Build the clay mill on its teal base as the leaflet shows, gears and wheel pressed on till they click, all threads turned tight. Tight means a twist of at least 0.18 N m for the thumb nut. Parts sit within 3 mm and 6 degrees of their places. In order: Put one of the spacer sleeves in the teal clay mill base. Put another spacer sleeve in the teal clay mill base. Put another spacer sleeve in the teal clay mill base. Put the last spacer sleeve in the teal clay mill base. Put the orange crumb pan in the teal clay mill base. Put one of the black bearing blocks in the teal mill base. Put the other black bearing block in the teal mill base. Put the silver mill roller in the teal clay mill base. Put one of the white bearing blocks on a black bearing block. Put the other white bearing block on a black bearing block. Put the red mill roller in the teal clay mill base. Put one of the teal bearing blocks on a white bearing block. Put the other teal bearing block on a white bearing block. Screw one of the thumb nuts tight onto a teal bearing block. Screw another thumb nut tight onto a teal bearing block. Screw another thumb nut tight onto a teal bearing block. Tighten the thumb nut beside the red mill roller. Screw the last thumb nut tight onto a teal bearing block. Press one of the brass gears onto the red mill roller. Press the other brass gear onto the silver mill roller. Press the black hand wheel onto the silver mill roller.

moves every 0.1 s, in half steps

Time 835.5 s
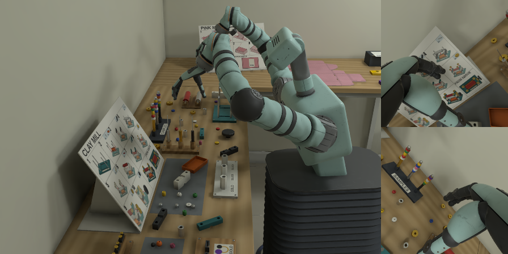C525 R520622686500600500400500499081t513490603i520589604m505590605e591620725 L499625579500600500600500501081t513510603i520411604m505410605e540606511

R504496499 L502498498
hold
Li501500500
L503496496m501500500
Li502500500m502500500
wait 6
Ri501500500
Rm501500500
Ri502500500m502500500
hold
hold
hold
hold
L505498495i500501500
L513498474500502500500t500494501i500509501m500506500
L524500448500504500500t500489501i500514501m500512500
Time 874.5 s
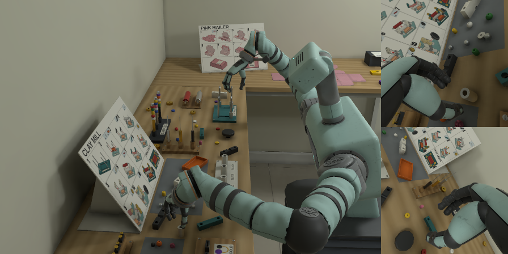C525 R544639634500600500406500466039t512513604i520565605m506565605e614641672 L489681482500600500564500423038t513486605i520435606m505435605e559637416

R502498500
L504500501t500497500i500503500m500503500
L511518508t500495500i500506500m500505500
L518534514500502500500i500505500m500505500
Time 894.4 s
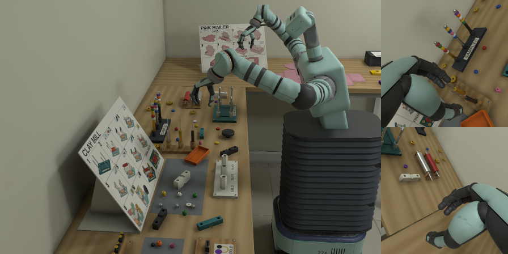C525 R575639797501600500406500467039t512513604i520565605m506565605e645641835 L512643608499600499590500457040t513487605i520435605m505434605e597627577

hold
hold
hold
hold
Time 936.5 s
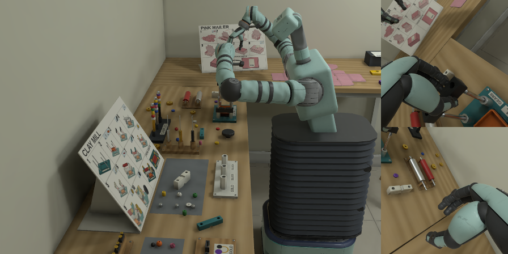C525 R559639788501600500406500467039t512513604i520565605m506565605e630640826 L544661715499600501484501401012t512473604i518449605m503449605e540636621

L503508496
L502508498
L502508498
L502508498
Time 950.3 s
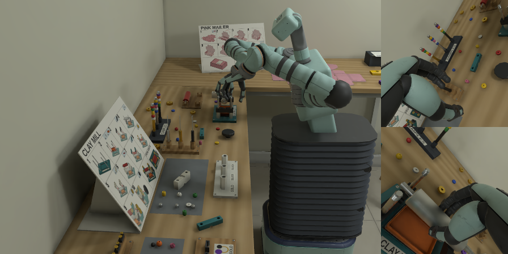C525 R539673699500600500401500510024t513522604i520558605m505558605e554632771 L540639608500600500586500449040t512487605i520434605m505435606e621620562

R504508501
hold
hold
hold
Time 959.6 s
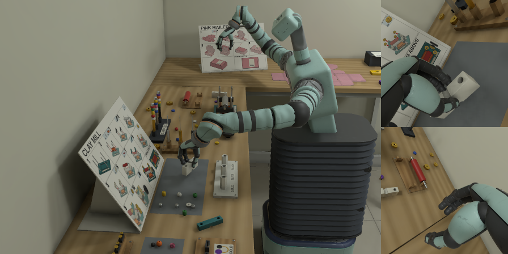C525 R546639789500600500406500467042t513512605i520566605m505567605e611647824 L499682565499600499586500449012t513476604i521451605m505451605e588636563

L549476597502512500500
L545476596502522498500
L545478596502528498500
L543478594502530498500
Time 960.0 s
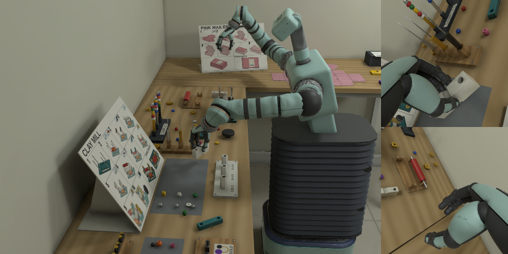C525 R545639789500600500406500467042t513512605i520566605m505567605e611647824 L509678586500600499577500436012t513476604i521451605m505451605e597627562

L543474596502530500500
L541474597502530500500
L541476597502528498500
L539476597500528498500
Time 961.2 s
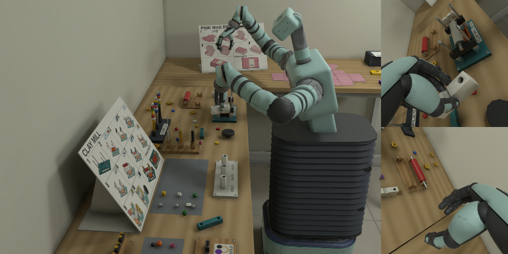C525 R545639789500600500406500467042t513512605i520566605m505567605e611647824 L531664650499600499523499403012t513476604i521451605m505451605e577636568

L526474599502528500500
L524476598502530500500
L522476600502530500500
L520478597500526500500
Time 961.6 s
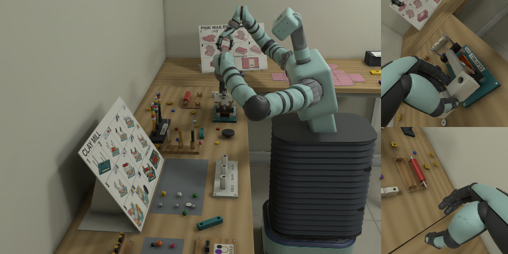C525 R545639789500600500406500467042t513512605i520566605m505567605e611647824 L535659672499600499500499400012t513476604i521451605m505451605e559639582

L517482581500522500500
L513488559502518500500
L509492530
hold
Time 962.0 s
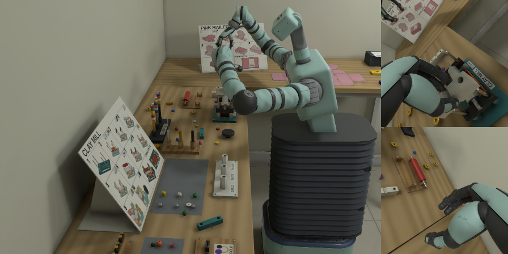C525 R545639789500600500406500467042t513512605i520566605m505567605e611647824 L537658683499600499490499400012t513476604i521451605m505451605e550639594

hold
hold
hold
hold
L501498496
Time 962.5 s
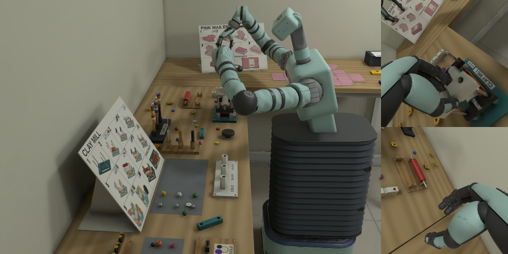C525 R545639789500600500406500467042t513512605i520566605m505567605e611647824 L537658683499600500490500400012t513476604i521451605m505451605e550639594

L499498496
hold
Lt503472488i496515494m500512494
hold
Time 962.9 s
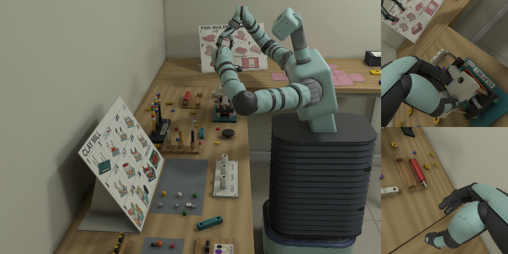C525 R545639789500600500406500467042t513512605i520566605m505567605e611647824 L537658683499600500490500400012t512476604i521451605m505451605e550639594

hold
hold
L506496501498500498500
L506500503
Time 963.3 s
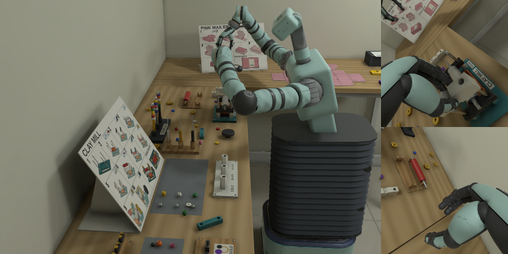C525 R545639789500600500406500467042t513512605i520566605m505567605e611647824 L537658683500600499490499400012t512476604i522452605m506451605e550639594

L504504503
L502508498t506472488
L503508496
L502508498
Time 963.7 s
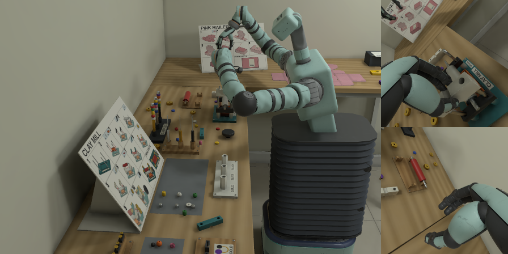C525 R545639789500600500406500467042t513512605i520566605m505567605e611647824 L537660683500600499490499400012t513476604i522452605m506451605e550640594

L502510498
L502508498
L502508498
L502508498
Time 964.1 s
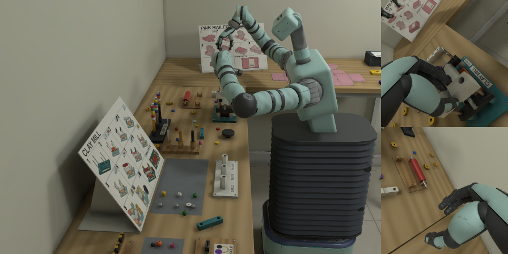C525 R545639789500600500406500467042t513512605i520566605m505567605e611647824 L537662683500600499490499400012t513476604i522452605m506451605e550641594

L502508498
L500506498
L500502498
L502498498
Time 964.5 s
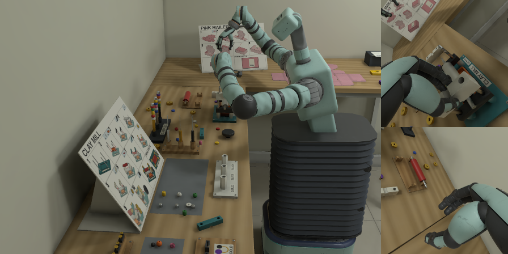C525 R545639789500600500406500467042t513512605i520566605m505567605e611647824 L537664683500600499490499400012t513476604i522452605m506451605e550642594

hold
hold
L502512498
L502528498
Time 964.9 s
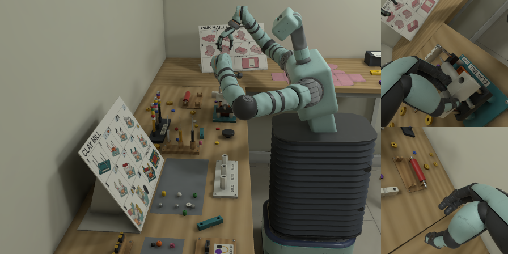C525 R546639789500600500406500467042t513512605i520566605m505567605e611647824 L537666683500600499490499400012t513476604i522452605m506451605e550643594

L502536498
L502536498
L502528498
L502516498
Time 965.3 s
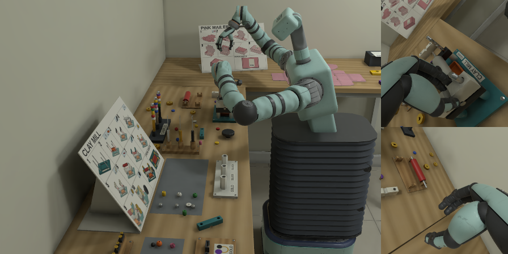C525 R545639789500600500406500467042t513512605i520566605m505567605e611647824 L537674683500600499490499400012t513476604i522452605m506451605e550648593

L502506498
hold
hold
L502498498t503485495i497507497m499506498
L502496498t500499500i500501500m500501500
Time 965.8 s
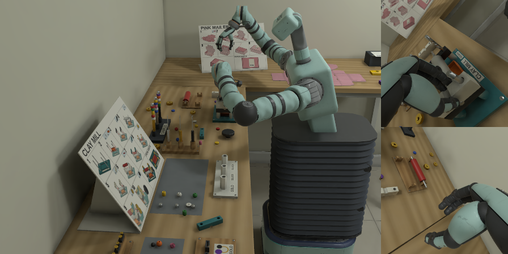C525 R545639789500600500406500467042t513512605i520566605m505567605e611647824 L537674683500600499490499400012t513476604i521451605m506451605e550649593

Lt500501500i500499500m500499500
L502496498t500501500i501499500m500498500
L502494498t500501500i500498500m500498500
L502492498t500502500i500497500m500497500
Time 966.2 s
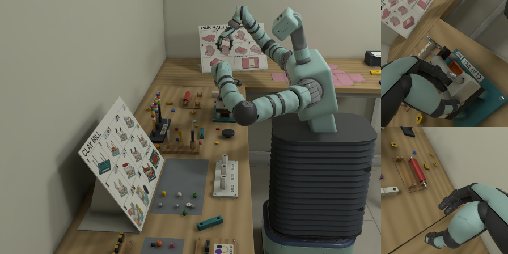C525 R545639789500600500406500467042t513512605i520566605m505567605e611647824 L538674683500600499490499400017t513479605i522449605m506449605e550648593

L502482498t500507500i500490500m500491500
L501470496t500510500i499486500m500486500
L500448488500488500500t500507500
L499430475500474500500t500503500m499494500
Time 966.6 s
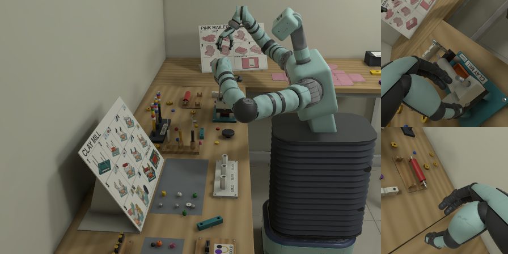C525 R545639789500600500406500467042t513512605i520566605m505567605e611647824 L537667682500600499494499400038t513487605i521437605m506436605e551644592

L496430455500468500500i499498500
L496438436500466500500
L494448424500464500500
L491456417500464500500
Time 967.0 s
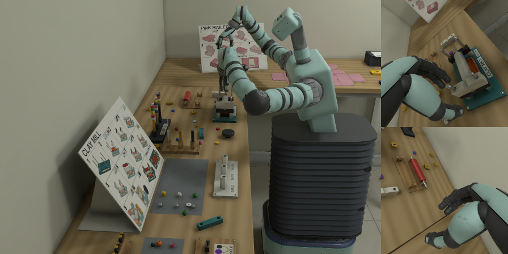C525 R546639789500600500406500467042t513512605i520566605m505567605e611647824 L536654670500600499520499402040t513487605i520435605m505435605e560633582

L490462415500466500500
L490468413500466500500
L492472411500466500500
L492474411498466500500
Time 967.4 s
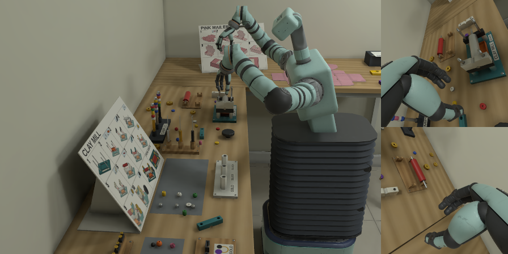C525 R545639789500600500406500467042t513512605i520566605m505567605e611647824 L533647651501600500545500411040t513487605i520435605m505435605e577627570

L490476411498464500500
L490478411500464500500
L491478409500466502500
L491478409498466502500
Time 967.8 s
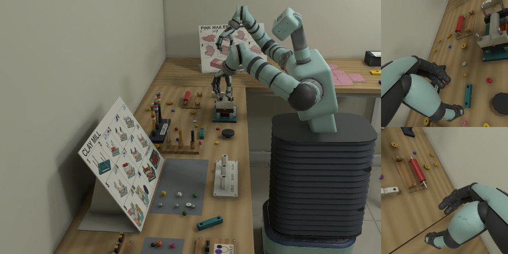C525 R545639789500600500406500467042t513512605i520566605m505567605e611647824 L531642631500600501567500426040t513487605i520435605m505435605e595622564

L490482411498464500500
L490484413500466500500
L493488428500472500500
L496492446498480500500
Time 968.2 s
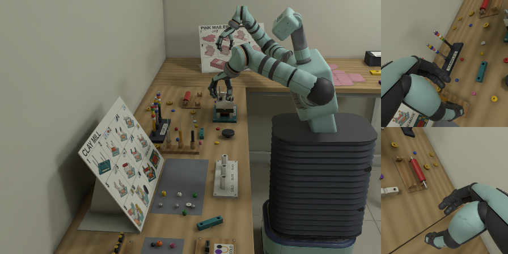C525 R546639789500600500406500467042t513512605i520566605m505567605e611647824 L528639613500600501583500444040t513487605i520435605m505435605e607617563

L499496471498488500500
hold
hold
hold
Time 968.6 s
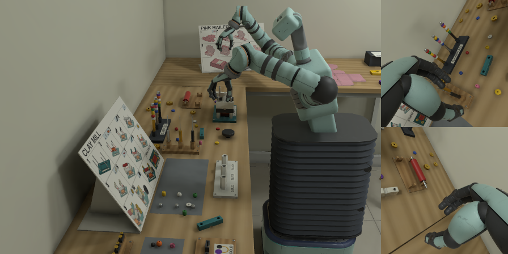C525 R545639789500600500406500467042t513512605i520566605m505567605e611647824 L528639609501600500586500449040t513487605i520435605m505435605e609616563

hold
hold
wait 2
Re506492501
Re526476505
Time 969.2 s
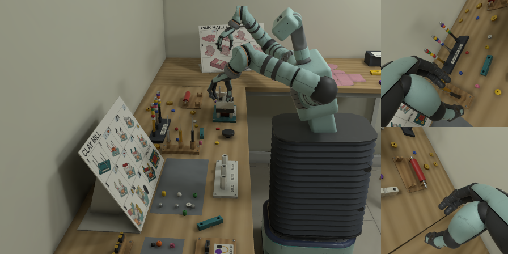C525 R545639789500600500406500467042t513512605i520566605m505567605e612646824 L528639609501600500586499449040t513487605i520435605m505435605e609617563

Re534464504 L502496500
Re536456501
Re531464500
hold
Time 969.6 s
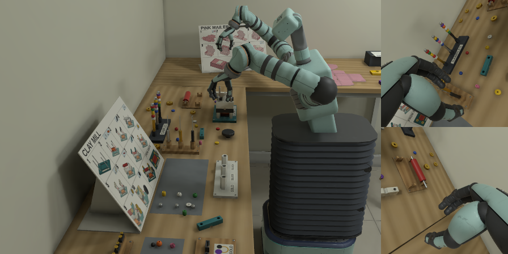C525 R546639789500600500406500467042t513512605i520566605m505567605e619638825 L528639609501600500586500449040t513487605i520435605m505435605e609617563

hold
hold
hold
hold
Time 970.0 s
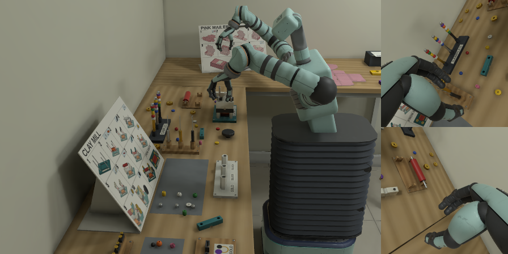C525 R545639789500600500406500467042t513512605i520566605m505567605e620638825 L528639609501600500586499449040t513487605i520435605m505435605e609617563

B495497500
B484490500
B472482500
B465478500
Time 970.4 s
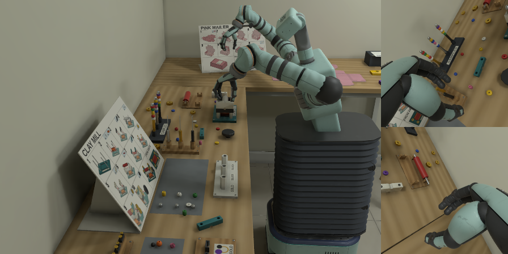C525 R553639793501600500406501467042t513512605i520566605m505567605e627638828 L536640613501600500586499449040t513487605i520435605m505435605e616617567

B467479499
B476485499
hold
hold
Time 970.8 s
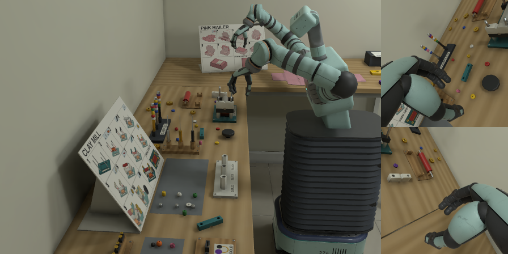C525 R565639799500600500406500467042t513512605i520566605m505567605e638637834 L547638619500600500586500449040t513487605i520435605m505435605e626617572

hold
hold
hold
hold
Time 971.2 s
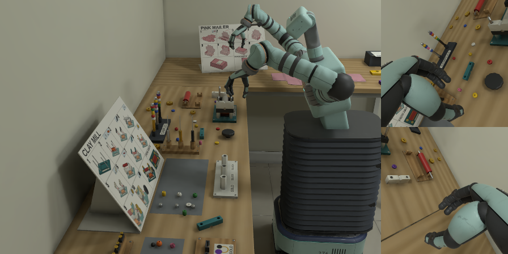C525 R563639798500600500406500467042t513512605i520566605m505567605e637638833 L545639618500600500586500449040t513487605i520435605m505435605e626617572

hold
hold
hold
L502498498
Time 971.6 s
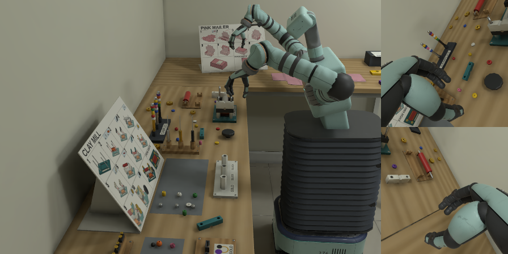C525 R563639798500600500406500467042t513512605i520566605m505567605e637638833 L545639618501600500586499449040t513487605i520435605m505435605e626617572

R503500496500498500500t500502500m500499500
R495510485500490500500t500510499i500496500m500496499 L504496501
R485522473500480500500t500502500i501500500m500499500
R475534461500472500500t501512498i500494499m500494499
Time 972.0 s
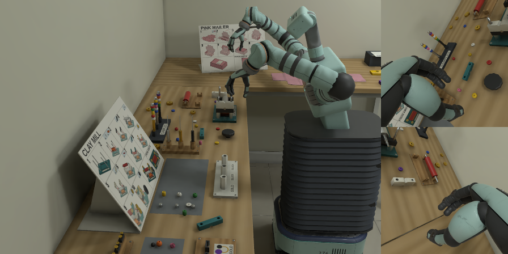C525 R560643794501600500410501457035t513517604i520565605m505564605e636637833 L545639618501600500586499449040t513487605i520435605m505435605e626617572

R470542454500468502500t500497500i500501500m500500501e454528497
R468544451500468502500i500501500m500501500e440544493
R468544451498468500500e433550487
R470542452498466500500e436554484
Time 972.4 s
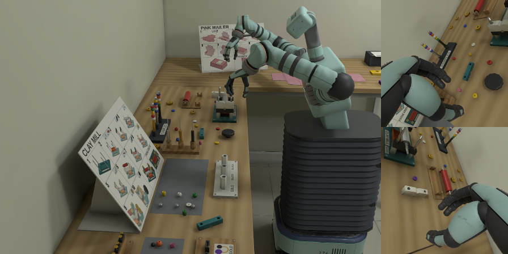C525 R553653783501600500423501436037t513515604i520565605m505564605e624645832 L545639618501600500586499449040t513487605i520435605m505435605e626617572

R471544450500466502500
R469544449500466502500
R468542451500466502500
R470542452500468502500
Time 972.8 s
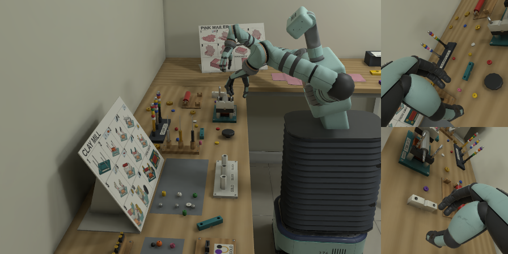C525 R545663772500600500442500418038t513514604i520565605m505565605e611655826 L545639618501600500586499449040t513487605i520435605m505435605e626617572

R470542452500468500500
R468542451500466500500
R468544451500466502500
R470544452500468502500
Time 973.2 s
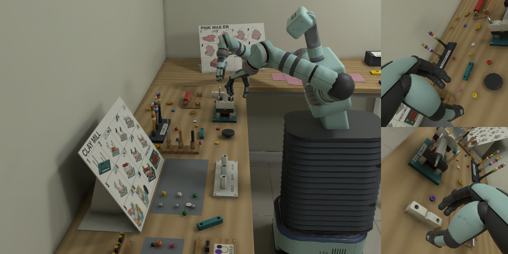C525 R538674761500600500465500406038t513514604i520565605m505565605e599664818 L545639618501600500586499449040t513487605i520435605m505435605e626617572

R472542456500468500500e455538447
R478536465500474500500
R486528475500482502500
R494512487500490502500
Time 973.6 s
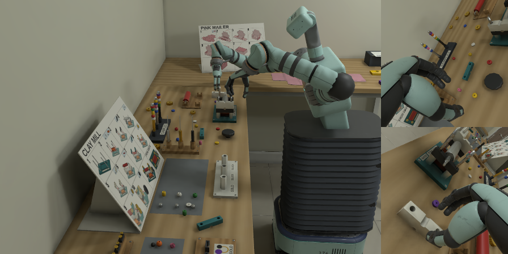C525 R533681754500600500482500402038t513514604i520565605m505565605e592670809 L545639618501600500586499449040t513487605i520435605m505435605e626617572

R500500498
hold
hold
hold
Re502480513
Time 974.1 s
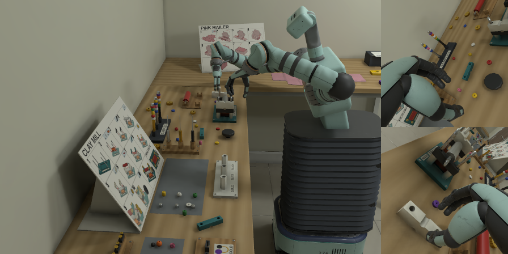C525 R533681754500600500483500402038t513514604i520565605m505565605e591670808 L545639618501600500586500449040t513487605i520435605m505435605e626617572

Re506458523
Re508452524
Re507454520
hold
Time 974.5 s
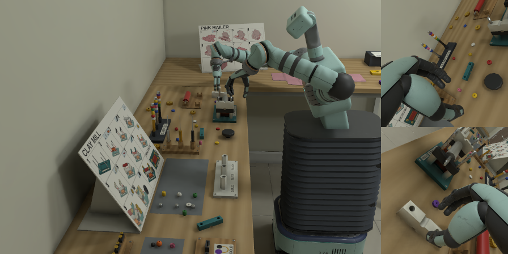C525 R533681754500600501483501402038t513514604i520565605m505565605e593660813 L545639618501600500586500449040t513487605i520435605m505435605e626617572

hold
R512518500498500500500t500501500i500499500m500499500
R522536500498502500500t500505500i500495500m500495500
R518534499
